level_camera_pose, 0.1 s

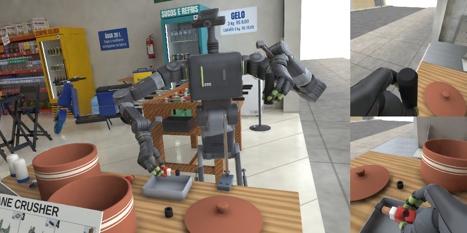R -99 466 960, 54 82 -19, -34 0 -94, 19, tips 15 30 124, 23 65 125, 6 64 125, -10 42 56, -22 42 50. L 320 201 922, -55 81 -19, -33 0 94, 23, tips 15 -26 124, 25 -62 126, 6 -66 125, -10 -43 56, -22 -42 51. Base. Camera 556, -2 25 97, 100 10 0
R475617490554582481466500406019t500500500i500500500m500500500r500500500l500500500 L580550481445581481467500594023t500500500i500500500m500500500r500500500l500500500 B500500500

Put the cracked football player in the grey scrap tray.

R475616490554582480466500406004t502521492i499489496m500488495r500499501l501500500 L580550481445581481467500594007t503483496i497512496m500507498l501501501
